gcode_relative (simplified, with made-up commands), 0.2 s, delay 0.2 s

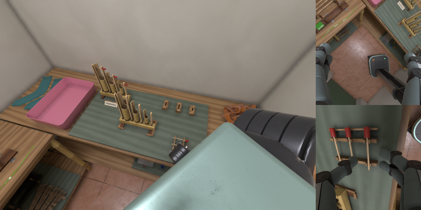R 266 -311 73, 22 -30 -93, -56 74 -37, 37, tips 0 -28 146, 12 27 147, -12 27 146. L 386 399 720, 39 -19 -90, -16 -98 14, 126, tips 0 75 145, 12 -74 147, -12 -74 147. Base. Head -38 52. Camera 110 -45 877, 49 -38 -78, -61 -79 0

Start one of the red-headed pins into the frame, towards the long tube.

T1 G91 G1 X1.1 Y-0.9 Z-3.3 A0.0 B0.0 C0.0 S27.8
T1 M100 (thumb) 0.0 7.6 0.0
T1 M100 (index) 0.0 -7.2 0.0
T1 M100 (middle) 0.0 -8.0 0.1
